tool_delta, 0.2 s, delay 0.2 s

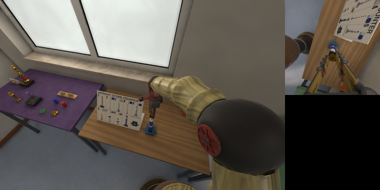R 71 680 413, 0 100 0, -13 0 99, 26. Camera 995, 0 76 65, 100 0 0

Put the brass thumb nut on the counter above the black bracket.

R499501502499500601491
